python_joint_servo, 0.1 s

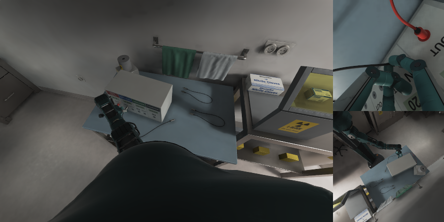R joints -26 40 48 4 -90 60, 596 180 57, 48 -33 -81, 68 -45 59, 16, tips 0 30 106, 8 5 152, -8 5 151. Torso joints 733. Base. Camera 92 -12 812, 50 -12 -86, -22 -98 0
arm.servo_j([-0.456, 0.700, 0.834, 0.062, -1.579, 1.047])
arm.gripper.move(0.016)
arm.move_thumb(0.000, 0.030, 0.106)
arm.move_index(0.008, 0.005, 0.152)
arm.move_middle(-0.008, 0.005, 0.151)
torso.move(0.733)
base.move(0.000, 0.000, 0.000)

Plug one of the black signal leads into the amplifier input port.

arm.servo_j([-0.439, 0.721, 0.790, 0.056, -1.548, 1.033])
arm.gripper.move(0.000)
arm.move_thumb(0.000, 0.029, 0.106)
arm.move_index(-0.006, -0.003, 0.144)
arm.move_middle(0.004, -0.003, 0.144)
